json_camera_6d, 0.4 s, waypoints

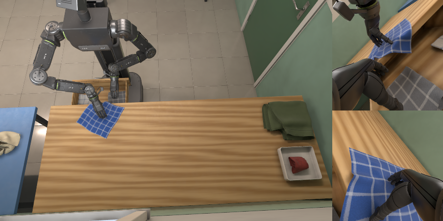R -457 2 1542, 0 40 92, 46 81 -36, 81, tips 16 -10 103, 18 90 104, 3 88 105, -11 90 102, -24 88 86. L -395 -135 1630, -1 51 86, 6 -86 51, 75, tips 12 5 105, 18 -83 106, 4 -83 105, -11 -83 102, -23 -82 89. Base. Camera 2217, 0 -38 -92
{"right": {"position": [-0.457, 0.002, 1.542], "rotation": [0.890, -0.420, 0.179, 0.457, 0.814, -0.358], "gripper": 0.081, "thumb": [0.016, -0.010, 0.103], "index": [0.018, 0.090, 0.104], "middle": [0.003, 0.088, 0.105], "ring": [-0.011, 0.090, 0.102], "little": [-0.024, 0.088, 0.086]}, "left": {"position": [-0.395, -0.135, 1.630], "rotation": [-0.998, -0.055, 0.024, 0.059, -0.860, 0.507], "gripper": 0.075, "thumb": [0.012, 0.005, 0.105], "index": [0.018, -0.083, 0.106], "middle": [0.004, -0.083, 0.105], "ring": [-0.011, -0.083, 0.102], "little": [-0.023, -0.082, 0.089]}, "base": [0.000, 0.000, 0.000]}

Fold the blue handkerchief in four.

{"right": {"position": [-0.463, 0.005, 1.546], "rotation": [0.815, -0.537, 0.219, 0.580, 0.749, -0.320], "gripper": 0.071, "thumb": [0.010, -0.006, 0.104], "index": [0.018, 0.090, 0.104], "middle": [0.004, 0.085, 0.106], "ring": [-0.011, 0.090, 0.102], "little": [-0.023, 0.088, 0.086]}, "left": {"position": [-0.395, -0.134, 1.630], "rotation": [-0.998, -0.052, 0.025, 0.057, -0.859, 0.508], "gripper": 0.074, "thumb": [0.012, 0.005, 0.105], "index": [0.018, -0.083, 0.106], "middle": [0.004, -0.083, 0.105], "ring": [-0.011, -0.083, 0.102], "little": [-0.023, -0.084, 0.089]}, "base": [0.000, 0.000, 0.000]}
